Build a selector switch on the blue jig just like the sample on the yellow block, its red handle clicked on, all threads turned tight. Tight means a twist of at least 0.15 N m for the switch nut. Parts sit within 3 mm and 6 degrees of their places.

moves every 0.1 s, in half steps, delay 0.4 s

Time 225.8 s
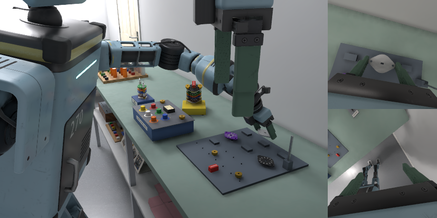C522 R518533333501600500499500400110e450484297 L588627485546586520539500408073e501554512

L500436500
L498418500
L490406510
L476408523
L453430545
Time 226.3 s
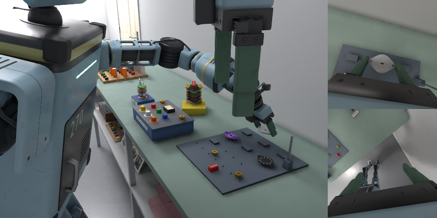C522 R518533333501600500499500400110e450484297 L588622485546586520539500408073e501550514

L434460563e442472574
L426482572
L424494575
L422504573
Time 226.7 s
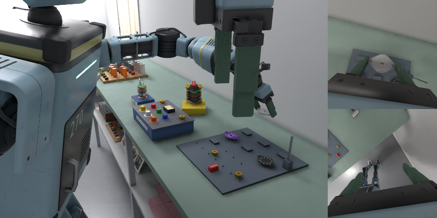C522 R518533333501600501499501400110e450484297 L585602488547586520539500408073e495541523

L422502573
L422500573
L422500573
L424502573
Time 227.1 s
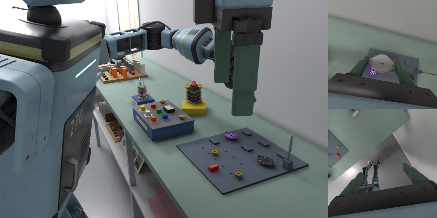C522 R518533333501600501499501400110e450484297 L568598504546586520539500408073e479540540

L424502575
L422502575
L422500573
L424500573
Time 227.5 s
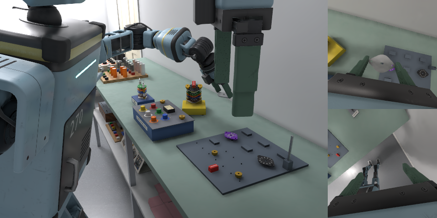C522 R518533333501600501499501400110e450484297 L551598521546586520539500408073e458543552

L424500573
L422502573e399522502
L422502573e399524494
L422500573e406526487
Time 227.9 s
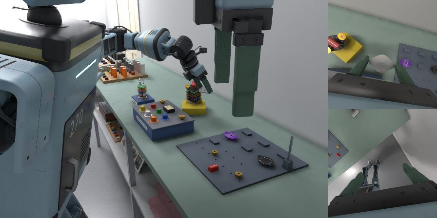C522 R518533333501600501499501400110e450484297 L534598537546586520539500408073e435546558

L424496575
L422504573
L424500573
L424500573e432516474
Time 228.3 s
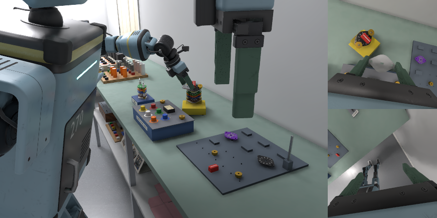C522 R518533333501600501499501400110e450485297 L516598554546586520539500408073e413551557

L422500575e440518472
L422500575e446512473
L422502573e457512475
L424500573
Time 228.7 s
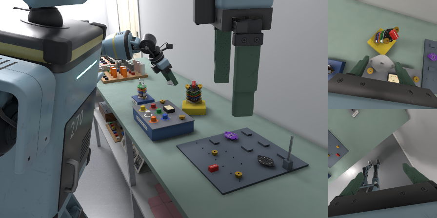C522 R518533333501600501499501400110e450485297 L499598570546587520540500408073e396554552

L424500573
L424500573
L424502573e483510487
L429506568e490514492
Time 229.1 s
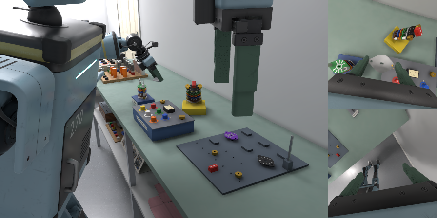C522 R518533333501600501499501400110e450485297 L482598587546587519540500408073e385556546

L441512557
L464520535
L484528515
L496518503
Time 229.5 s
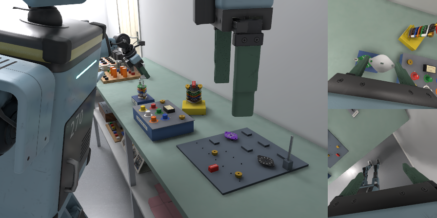C522 R518533333501600501499501400110e450485297 L465599603546587520540500408073e381558543

L500506500
hold
hold
L502500502
